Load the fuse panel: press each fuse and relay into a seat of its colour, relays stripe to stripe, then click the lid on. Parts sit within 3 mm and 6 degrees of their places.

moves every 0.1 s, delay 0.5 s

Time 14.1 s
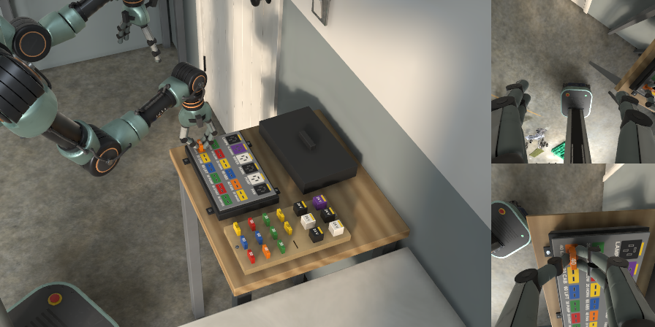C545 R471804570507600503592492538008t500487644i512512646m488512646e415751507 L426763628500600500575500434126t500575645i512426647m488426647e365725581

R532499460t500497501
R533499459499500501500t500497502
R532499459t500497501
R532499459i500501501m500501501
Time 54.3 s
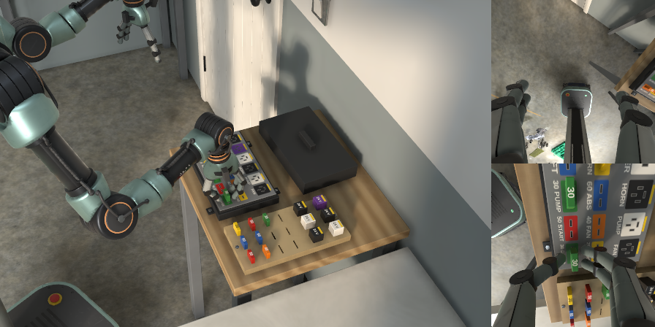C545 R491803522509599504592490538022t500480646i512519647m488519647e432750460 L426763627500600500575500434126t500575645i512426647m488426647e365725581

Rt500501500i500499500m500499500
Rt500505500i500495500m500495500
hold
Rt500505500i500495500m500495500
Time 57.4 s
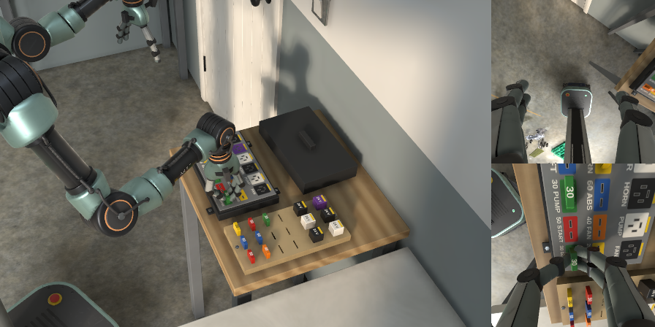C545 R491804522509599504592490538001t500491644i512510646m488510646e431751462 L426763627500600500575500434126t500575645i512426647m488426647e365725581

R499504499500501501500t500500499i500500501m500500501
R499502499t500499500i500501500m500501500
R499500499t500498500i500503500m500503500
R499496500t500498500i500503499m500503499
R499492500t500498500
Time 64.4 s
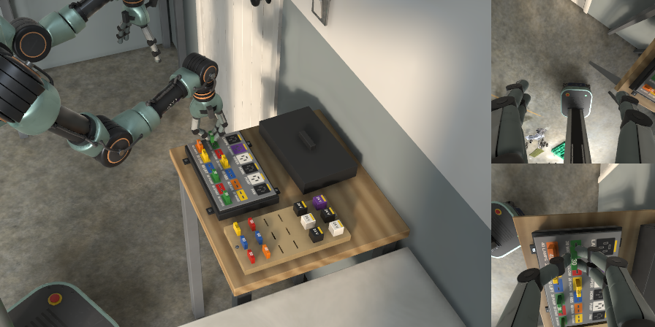C545 R479799574508600504592491539002t500491644i512510646m488509646e422746511 L426763628500600500575500434126t500575645i512426647m488426647e365726580

R498504499
R498505499
R498506499
R498506499
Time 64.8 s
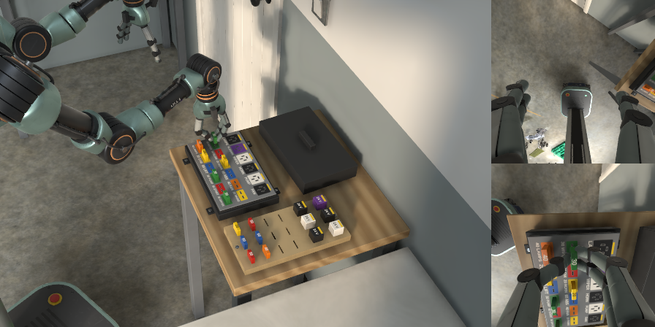C545 R480801574508600503591491541002t500491644i512510646m488509646e424745512 L426763628500600500575500434126t500575645i512426647m488426647e365726580

R498506499
R498508499
R498509498
R498510498
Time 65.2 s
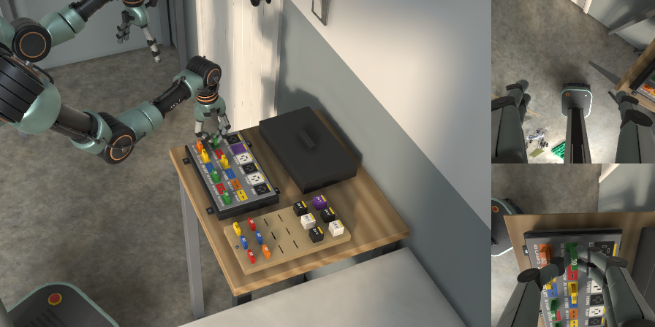C545 R481803574509600503591491541002t500491644i512510646m488509646e424745512 L426763627500600500575500434126t500575645i512426647m488426647e365726580

R498511499500500501500t500537472m500464476
R497510498
R497511498t500539470i500467480m500466479
hold
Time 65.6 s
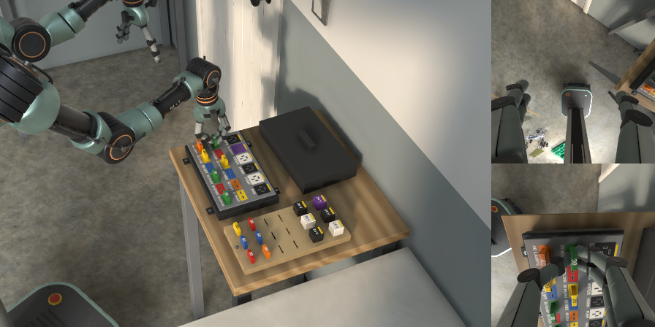C545 R480804574509600503591490541002t500491644i512510646m488509646e424745512 L426763627500600500575500434126t500575645i512426647m488426647e365725581

hold
R498507499t500526484i500479489m500478489
R498503499t500505498i500496499m500496499
R499502499t500499500i500501500m500501500
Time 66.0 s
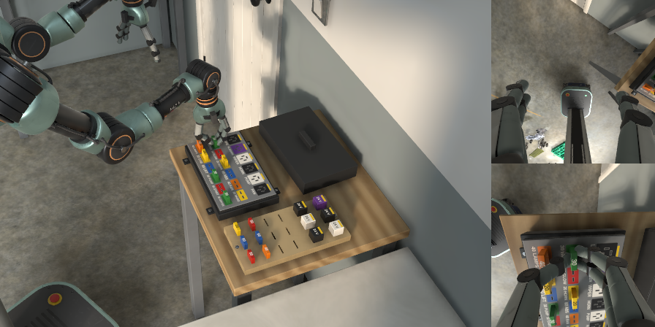C545 R480804574509599504591490541001t500491644i512510646m488509646e424745511 L426763627500600500575500434126t500575645i512426647m488426647e365725581

R499500499t500498500i500502500m500502500
R498497499t500497500i500503500m500503500
R499492499i500503500
R500483496t500498500m500502500
R502477489m500503500
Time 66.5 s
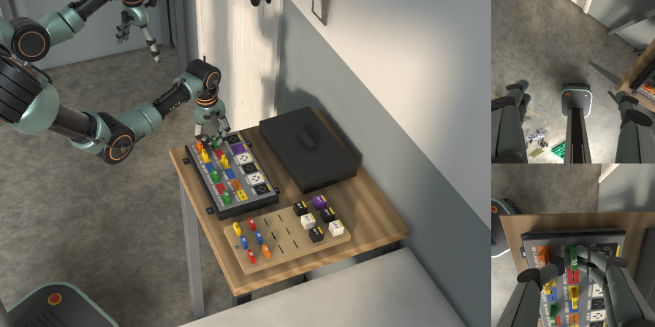C545 R480804574509600504591491541004t500490644i512511646m488510647e424745512 L426763628500600500575500434126t500575645i512426647m488426647e365725581

R508484472t500498500
R516493455t500498501i500501500
R519499447500501501500t500498501
R520500446
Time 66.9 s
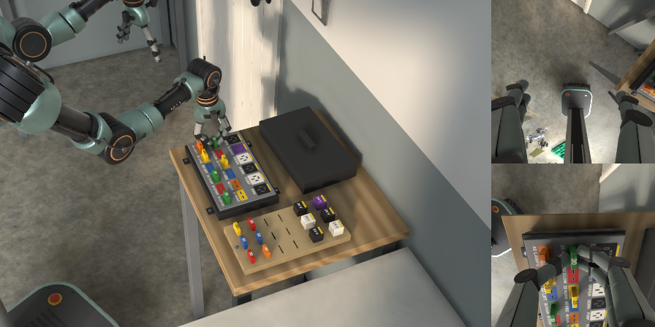C545 R481801574508600504591491541010t500486645i512514646m488513647e424746511 L426763628500600500575500434126t500575645i512426647m488426647e365726581

R519499446t500499500
R518499447499500501500
R518499447
R519499447
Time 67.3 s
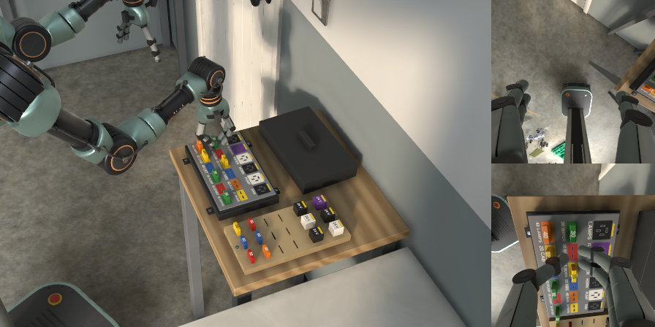C545 R486797558508600504591491540014t500484645i512515646m488516647e428750498 L426763628500600500575500434126t500575645i512426647m488426647e365726580

R518499448500501500500
R518499448
R518499448500501501500
R518499448
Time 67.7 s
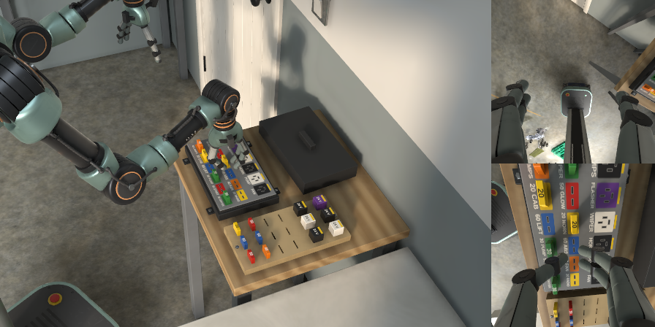C545 R495797535507600503591493540015t500483645i512516646m488516647e435749477 L426763627500600500575500434126t500575645i512426647m488426647e365725581

R518498448
R518498449499501500500
R518500448
R516503453
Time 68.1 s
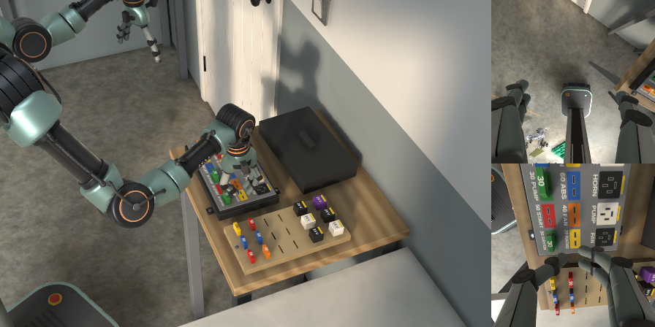C545 R503797515506600503592493539015t500483645i512516646m488516647e442742456 L426763627500600500575500434126t500575645i512426647m488426647e365725581

R510512467500500501500
R505520482
R501520493
R499514499
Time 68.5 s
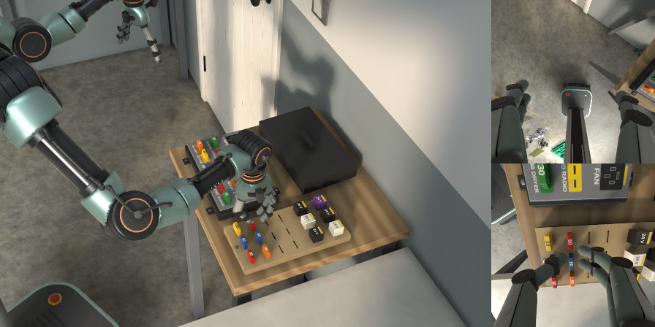C545 R512797490505600502592494538015t500483645i512516646m488516647e447730439 L426763627500600500575500434126t500575645i512426647m488426647e365725581

R498507500
R498502500
hold
hold
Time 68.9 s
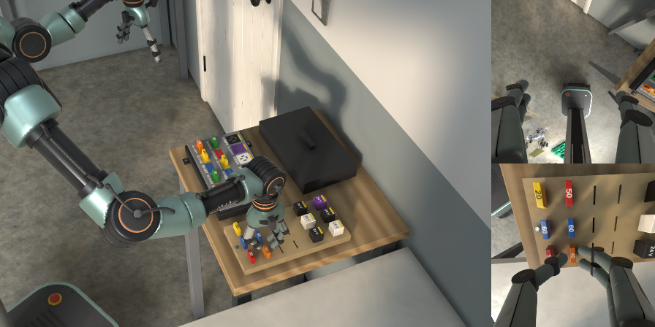C545 R516804480504600502592496538015t500483645i512516646m488516647e447729438 L426763627500600500575500434126t500575645i512426647m488426647e365725581

hold
hold
R498498501
hold
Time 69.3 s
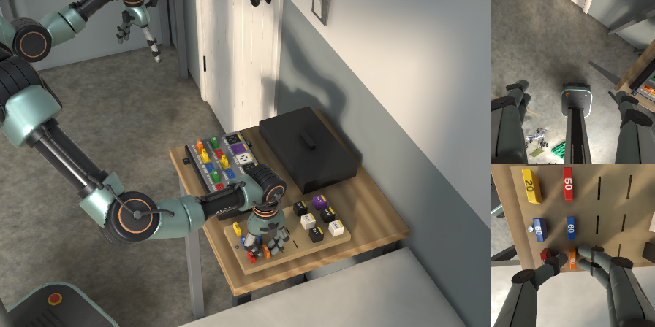C545 R516807480504600502592495538015t500483645i512516646m488516647e446731439 L426763628500600500575500434126t500575645i512426647m488426647e365725581

R498498500
hold
hold
Rt500505500i500496500m500495500
R499499500
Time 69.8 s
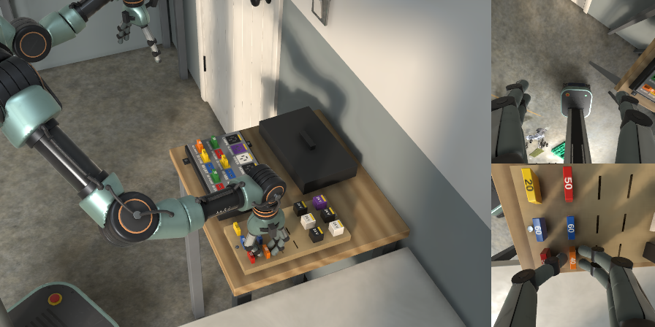C545 R516807481504600502592495538015t500483645i512516646m488516647e446731439 L426763627500600500575500434126t500575645i512426647m488426647e365725581

Ri500496500m500494500
Rt500505500i500495500m500494500
Rt500499500m500497500
R498498499t500501500i500499500m500498499
R498495499t500517491i500488494m500486493
R499491500t500534479i500476487m500474486
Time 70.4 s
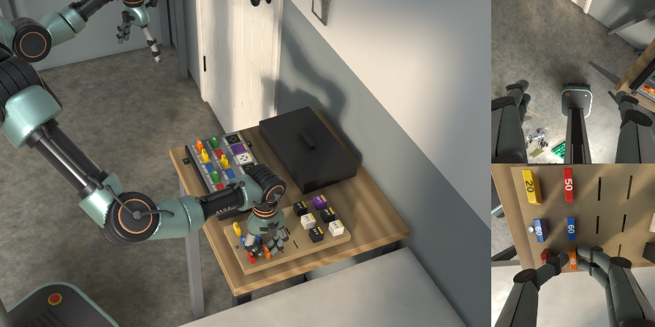C545 R516807481504600502592495538008t500487645i512512646m488512647e446731439 L426763627500600500575500434126t500575645i512426647m488426647e365725581

R499482500t500542467i500468479m500466478
R497474503t500540469i500468480
R492470514500500499500m500466478
R486472529t500538470
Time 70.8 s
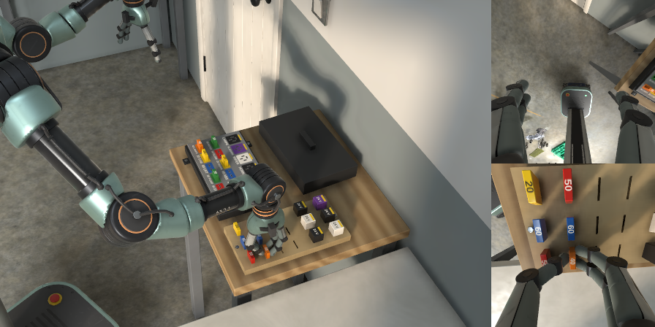C545 R516807480504600502592495538007t500487646i512511647m488510647e446730439 L426763627500600500575500434126t500575645i512426647m488426647e365725581

R482482541501500499500
R480492547
R479497549
R479498550500500499500
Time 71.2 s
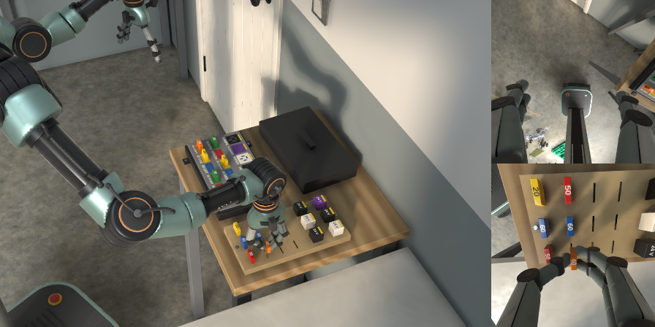C545 R516799482505600502592495538002t500491644i512510646m488509646e448726435 L426763627500600500575500434126t500575645i512426647m488426647e365725581

R480499549
R479499548501500499500
R479499547501500499500
R481499543
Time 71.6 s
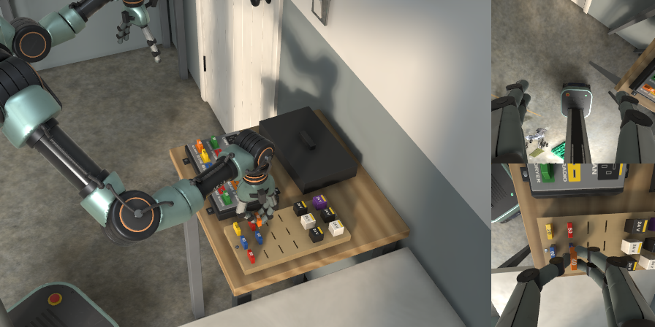C545 R508793499506600503592494538002t500491644i512510646m488509646e446735445 L426763627500600500575500434126t500575645i512426647m488426647e365725581

R485503535500500499500
R488508526
R493512514500500499500
R497512504
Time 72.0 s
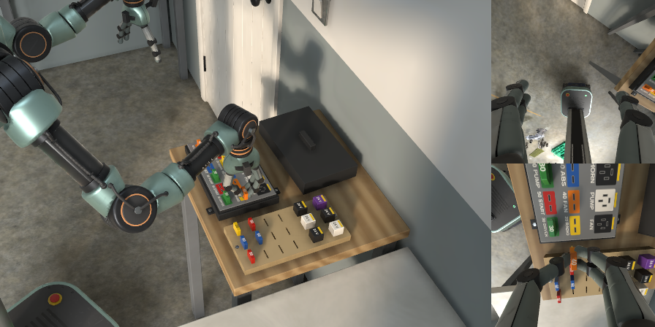C545 R500793520507600503592492538002t500491644i512510646m488509646e440746464 L426763627500600500575500434126t500575645i512426647m488426647e365725581

R498507499
hold
hold
hold
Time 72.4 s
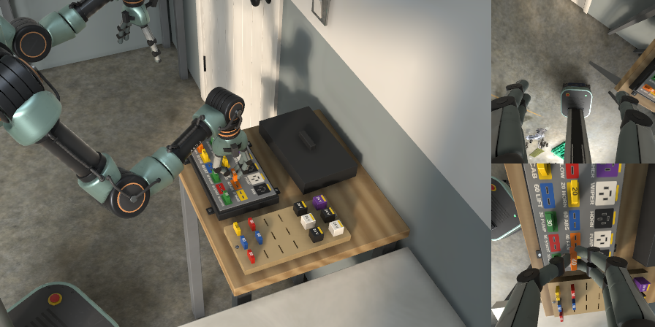C545 R494795534508600503592491538002t500491644i512510646m488509646e434750476 L426763628500600500575500434126t500575645i512426647m488426647e365725581

R499499500
R501500501500499500500
R502501502t500538471i500467479m500465478
R503502502500498500500
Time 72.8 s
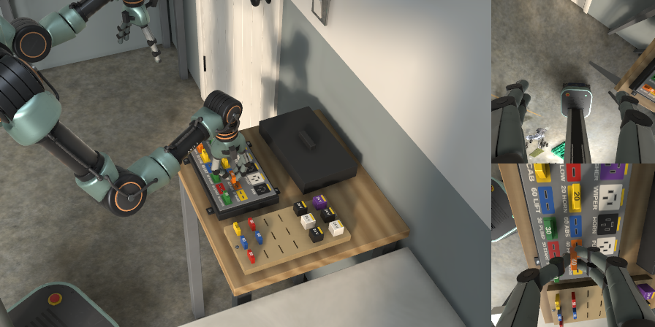C545 R494798534508600503592491538002t500491644i512510646m488509646e434750476 L426763627500600500575500434126t500575645i512426647m488426647e365725580

R503502502500498501500
R502502502500498501500
R501503501
R499504500
R498504499
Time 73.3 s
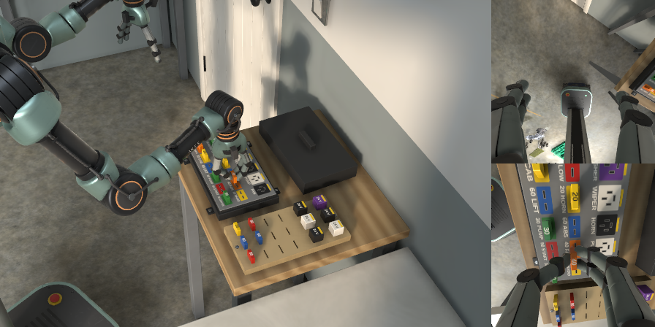C545 R495799535508600503592491539002t500491644i512510646m488509646e434750477 L426763627500600500575500434126t500575645i512426647m488426647e365725581

R498504499
R498505499
R498506499
R498508499500500500500
